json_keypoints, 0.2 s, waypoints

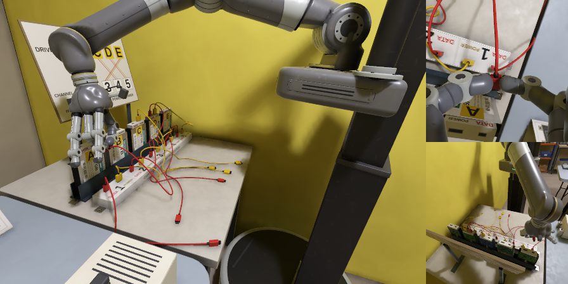R 506 476 180, -30 -4 -95, -55 82 14, 7, tips 0 -17 159, 30 103 174, 0 13 160, -30 100 175. Base. Camera -54 755 454, 52 -76 -39, -80 -59 8
{"arm": {"points": [541.2, 480.5, 294.6, 513.2, 465.1, 178.1, 498.3, 487.2, 181.9], "thumb": [0.0, -17.1, 158.7], "index": [30.3, 102.6, 173.6], "middle": [0.0, 13.2, 160.4], "ring": [-30.3, 99.9, 174.7]}, "base": [0.0, 0.0, 0.000]}

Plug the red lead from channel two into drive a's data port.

{"arm": {"points": [565.5, 492.5, 297.1, 531.0, 480.6, 182.4, 520.9, 497.6, 185.4], "thumb": [0.0, -4.5, 151.1], "index": [30.3, 107.7, 170.1], "middle": [0.0, -5.8, 149.1], "ring": [-30.3, 99.8, 174.8]}, "base": [-0.1, 0.0, 0.000]}
